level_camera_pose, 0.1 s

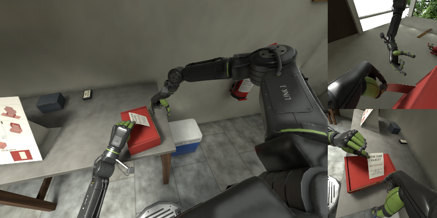R -17 482 437, 13 96 -25, -90 22 38, 50, tips 15 2 124, 15 91 126, 6 43 75, -10 40 66, -21 39 59. L -150 485 372, 23 28 93, -29 93 -21, 0, tips 15 -40 123, 18 -50 123, 7 -45 63, -10 -43 56, -22 -41 51. Base. Camera 624, 0 72 70, 100 0 0
R496621359513596475410522538050t500500500i500500500m500500500r500500500l500500500 L463621343523528593471593479000t500500500i500500500m500500500r500500500l500500500 B500500500

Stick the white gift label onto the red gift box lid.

Rl499500500 L461624342521531593474593474000t504491497i501509496r500501500l501501501
